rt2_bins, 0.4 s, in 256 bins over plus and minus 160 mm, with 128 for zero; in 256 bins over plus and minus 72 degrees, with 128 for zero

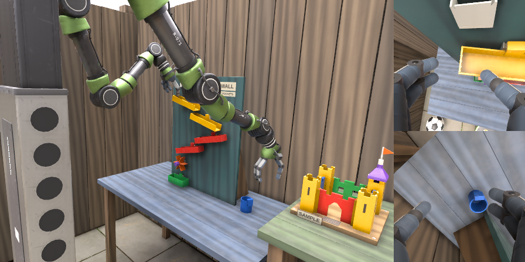R 677 -350 199, 0 -1 -100, -86 51 0, 78, tips 0 -48 146, 12 47 147, -12 47 146. L 611 223 545, 56 27 -78, 4 -95 -30, 57, tips 0 38 145, 12 -36 147, -12 -36 147. Base. Camera -308 -829 588, 72 67 -18, 69 -72 4

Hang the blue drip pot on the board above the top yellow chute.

0 128 128 128 128 128 128 96 128 128 128 128 128 128 128 128 128 100 133 74 128 128 128 134 128 128 128 128 128 128 128 128 128 128 128 128
